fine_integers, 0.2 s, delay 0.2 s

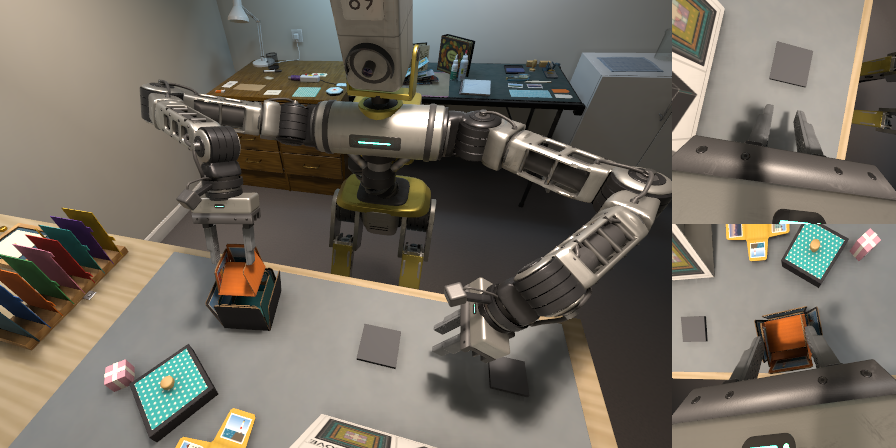R 434 -214 182, 42 8 -91, 17 -99 0, 58. L 464 184 94, 0 -50 -87, -100 1 0, 30. Base. Camera 771 114 634, -70 -24 -68, -26 96 -7
43409,-21354,18202,-30145,-2599,-6712,5791,46388,18375,9389,19187,-19385,5159,3000,0,0,0

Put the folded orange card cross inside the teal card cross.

43605,-21583,17606,-30162,-2509,-6659,5355,46392,18366,9391,19188,-19389,5158,3000,-20,-1,0
